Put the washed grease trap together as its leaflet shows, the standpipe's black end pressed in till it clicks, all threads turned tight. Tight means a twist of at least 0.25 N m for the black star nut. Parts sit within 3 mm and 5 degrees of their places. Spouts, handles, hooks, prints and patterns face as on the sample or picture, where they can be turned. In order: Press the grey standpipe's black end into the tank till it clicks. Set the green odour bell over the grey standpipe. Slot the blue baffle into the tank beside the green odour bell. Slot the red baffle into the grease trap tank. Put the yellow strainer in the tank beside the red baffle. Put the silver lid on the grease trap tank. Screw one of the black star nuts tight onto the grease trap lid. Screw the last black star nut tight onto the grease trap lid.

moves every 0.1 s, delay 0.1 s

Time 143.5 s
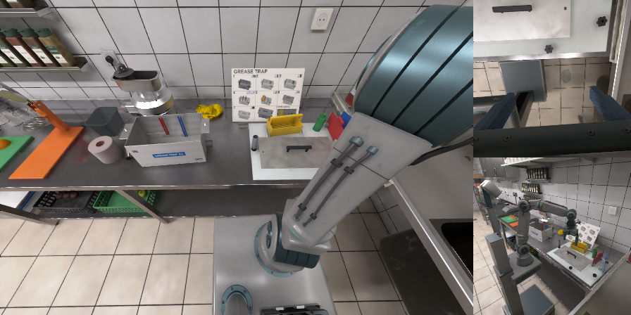C554 R614591338500600499600500507110e545518285 E497554

hold
E505500
E520500
E541500
E566500
E591500
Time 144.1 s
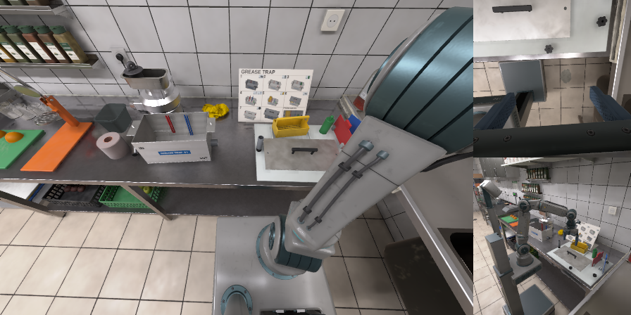C554 R621591330500600499600500500110e549518281 E501554

E614500
E634500
E651500
E665501
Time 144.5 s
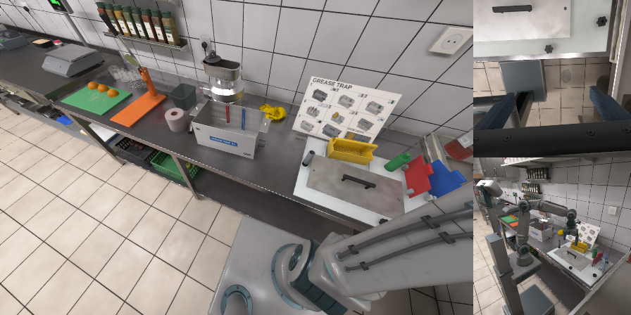C554 R652591268500600500590500457110e566518256 E526554

E675501
E680501
E681500
E677500
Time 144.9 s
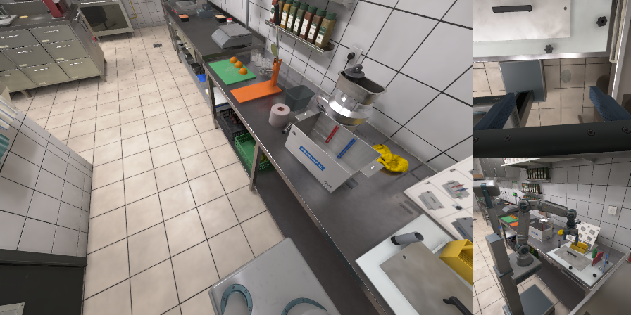C555 R638591157499600500538500408110e566518206 E568554

E670500
E658500
E642500
E622500
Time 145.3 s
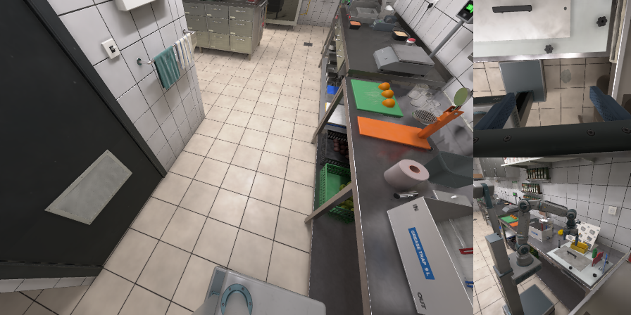C555 R552591083500600500465500406110e531518168 E611554

E600500
E576500
E549500
hold
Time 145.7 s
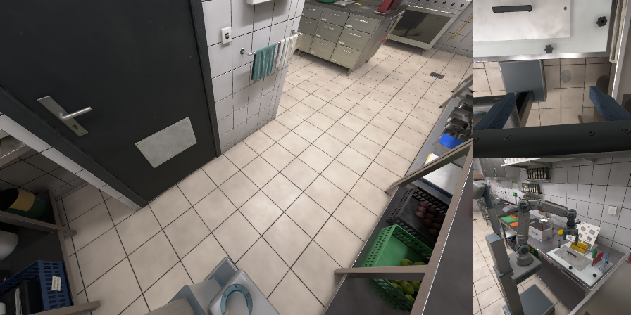C555 R478591076500600501426500433110e499518161 E638554

hold
hold
hold
hold
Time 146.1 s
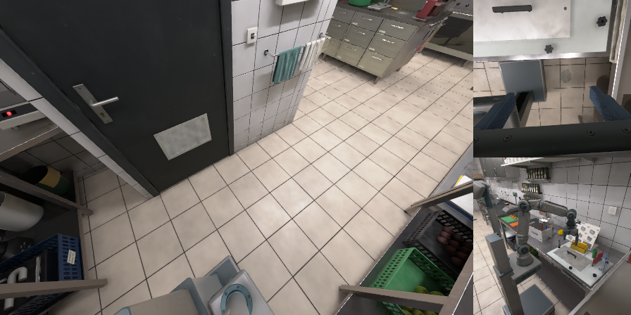C555 R465591079500600501420500440110e493518161 E643554

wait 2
B497500499
B489500496
B477500490
B464501484
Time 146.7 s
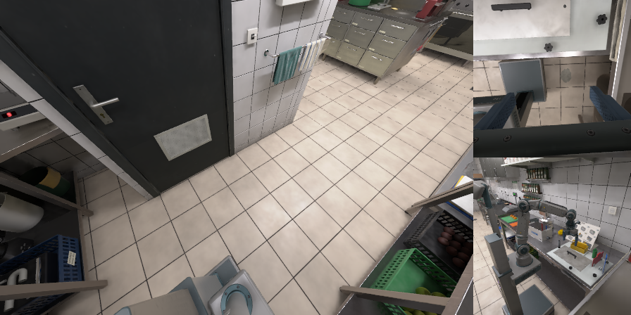C554 R465592079500600501420500439110e493518161 E643554

B453501480
B445501478
B439501477
B436502474
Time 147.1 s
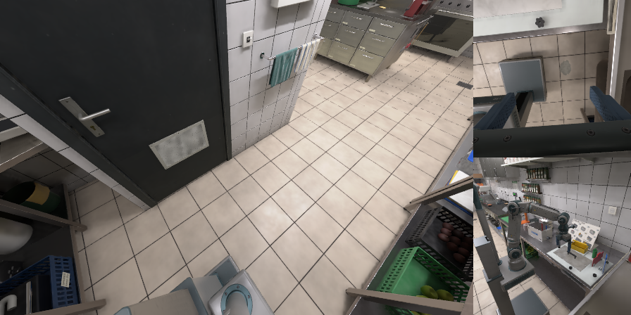C555 R465591079500600501420500440110e495518159 E643554

B435502474
B437501476
R500500500 B442501479
B449501480
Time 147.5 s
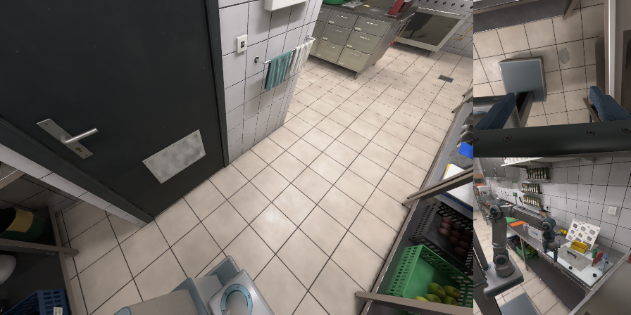C555 R465591079500600501420500440110e495518159 E643554

B457501482
R502500499 B467501487
R502500499 B479500492
hold
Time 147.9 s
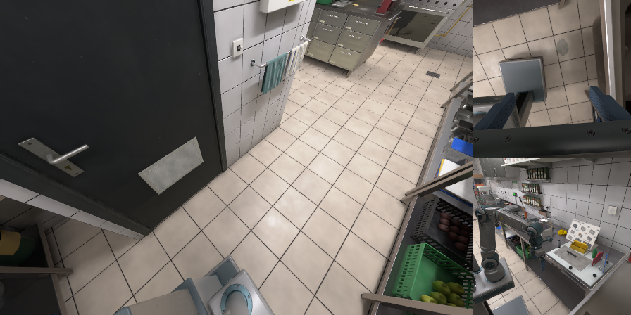C555 R465591079500600500420500440110e494518160 E643554

B501500507
B506500519
B509500533
B512501545
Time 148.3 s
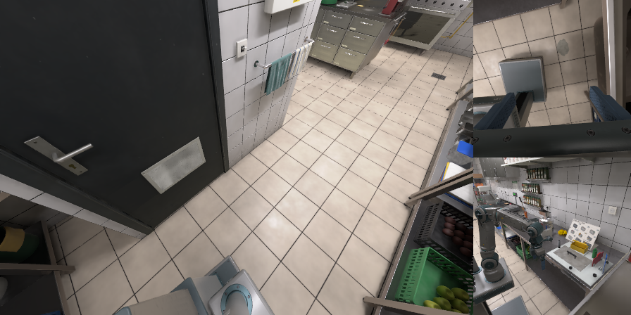C555 R465591079500600501420500439110e492518161 E643554

B514501555
R502500500 B516501563
B518501569
R501500500 B520502574
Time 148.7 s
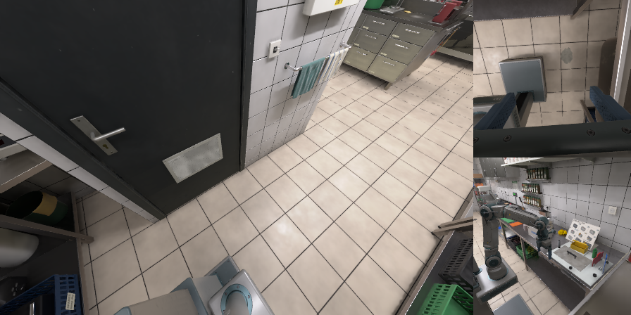C555 R465591079500600501420500439110e492518162 E643554

B520502577
B520502576
B520502572
B518501567
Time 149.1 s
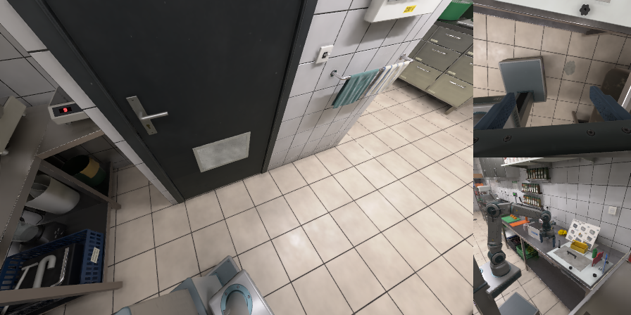C555 R465591079500600501420500439110e491518162 E643554

B516501560
B514501552
B511501543
R499500500 B508501531
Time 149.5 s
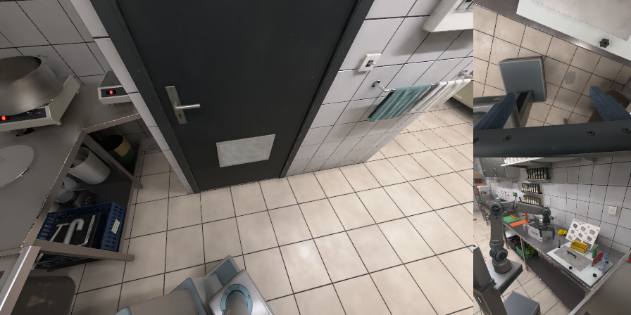C555 R465591079500600501420500440110e492518162 E643554

B505501518
B503501504
R499500500 B508500491
B520500479
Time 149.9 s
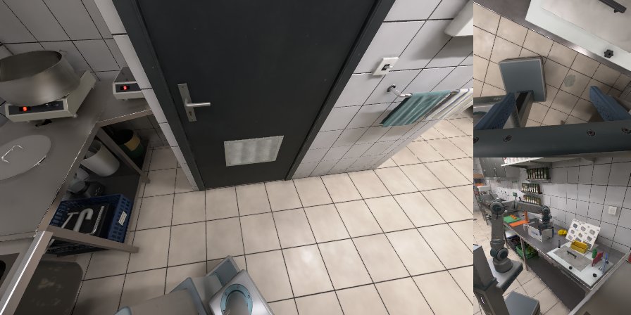C555 R465591079500600501420500440110e493518161 E643554

B533500467
B543499455
R500500499 B552498445
B559497438
